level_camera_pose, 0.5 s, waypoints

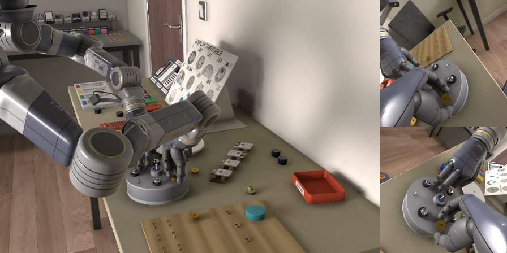R -48 531 1022, 0 100 0, -45 0 89, 26, tips 15 26 124, 24 68 126, 6 67 125, -10 41 59, -22 41 53. L -149 532 1110, 0 100 0, -45 -1 89, 27, tips 15 -26 124, 24 -67 125, 6 -68 125, -10 -41 62, -22 -40 55. Base. Camera 596, -1 36 93, 100 2 0
R488633506500600500455500589026t500500500i500500500m500500500r500500500l500500500 L463633527500600500455499589027t500500500i500500500m500500500r500500500l500500500 B500500500

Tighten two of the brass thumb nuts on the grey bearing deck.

R488633506500600500403500523027t500499500r500500505l500499505 L463633528500600500403500523027r500500504l500500503
